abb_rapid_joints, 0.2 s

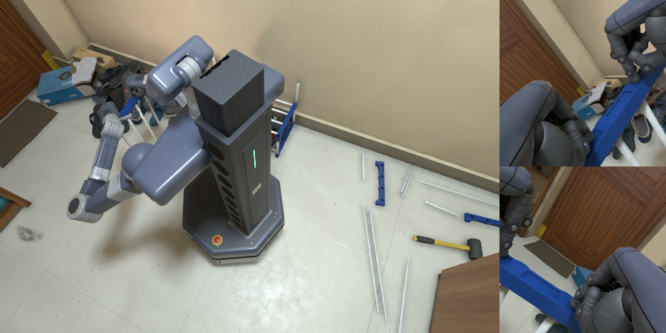R joints -33 34 30 95 14 -67 -25, 597 -17 586, 37 29 -88, 79 40 46, 0, tips 21 43 81, 20 41 122, 6 44 74, -10 40 67, -22 38 60. L joints 52 64 -89 109 22 -49 54, 560 96 585, 42 -20 -89, -85 25 -46, 0, tips 21 -43 80, 18 -43 123, 7 -43 74, -10 -40 66, -23 -39 60. Torso joints 171. Base. Camera -466 295 1586, 35 -33 -88, -75 -66 -5
T_ROB_R: MoveAbsJ [-33.4,33.7,29.7,94.7,14.5,-67.2,-25.3], vmax, fine, tool0;
T_ROB_R: g_MoveTo 0.0;
T_ROB_R: Set_thumb [21.2,43.2,80.6];
T_ROB_R: Set_index [20.0,41.4,122.3];
T_ROB_R: Set_middle [5.9,43.9,74.5];
T_ROB_R: Set_ring [-9.8,39.8,66.6];
T_ROB_R: Set_little [-22.1,38.3,59.8];
T_ROB_L: MoveAbsJ [51.5,64.3,-89.4,109.0,22.1,-48.5,53.9], vmax, fine, tool0;
T_ROB_L: g_MoveTo 0.0;
T_ROB_L: Set_thumb [20.8,-43.4,80.5];
T_ROB_L: Set_index [17.9,-43.4,122.9];
T_ROB_L: Set_middle [6.6,-43.4,74.5];
T_ROB_L: Set_ring [-9.8,-39.9,65.9];
T_ROB_L: Set_little [-22.5,-38.6,59.7];
Set_torso [170.8];
Set_base [0.0,0.0,0.0];

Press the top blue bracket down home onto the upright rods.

T_ROB_R: MoveAbsJ [-33.7,33.1,29.7,92.7,14.4,-66.9,-25.4], vmax, fine, tool0;
T_ROB_R: Set_thumb [21.8,44.0,80.3];
T_ROB_R: Set_index [19.2,35.3,119.2];
T_ROB_R: Set_middle [5.9,43.9,74.4];
T_ROB_R: Set_ring [-9.6,39.6,66.6];
T_ROB_R: Set_little [-22.1,38.3,59.7];
T_ROB_L: MoveAbsJ [50.6,63.1,-90.7,107.2,21.6,-48.1,53.9], vmax, fine, tool0;
T_ROB_L: Set_thumb [21.3,-44.2,81.3];
T_ROB_L: Set_index [15.9,-43.4,122.9];
T_ROB_L: Set_middle [6.6,-43.4,74.4];
T_ROB_L: Set_ring [-9.8,-39.9,66.6];
T_ROB_L: Set_little [-22.2,-38.6,59.9];
Set_torso [168.3];
Set_base [0.2,-0.1,0.0];
